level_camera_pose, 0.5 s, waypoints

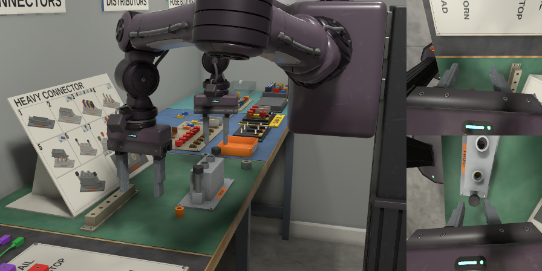R 33 343 1225, 0 100 0, -100 0 8, 37. L -117 333 857, 0 100 0, -93 0 38, 63. Base. Camera 464, 0 26 97, 100 0 0
R508586556500600500400500508037 L471583464500600500407500538063 B500500500

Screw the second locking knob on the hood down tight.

R508592556500600500400500508037
